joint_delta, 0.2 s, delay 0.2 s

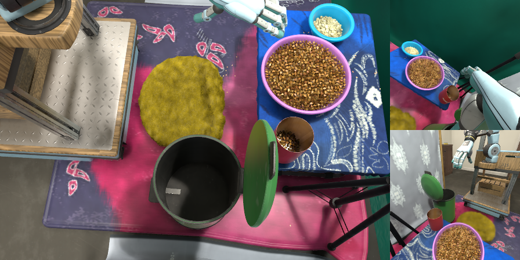R joints 52 9 45 138 -32 0 22, 724 -108 675, 0 0 -100, 100 0 0, 96, tips 15 -36 107, 21 130 107, 4 130 109, -13 128 106, -30 123 86. Torso joints 275. Camera 665 -537 1235, -3 33 -94, 100 6 -1

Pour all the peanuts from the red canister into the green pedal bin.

R449518441496521481512500t500500500i500500500m500501499r500502498l499502497
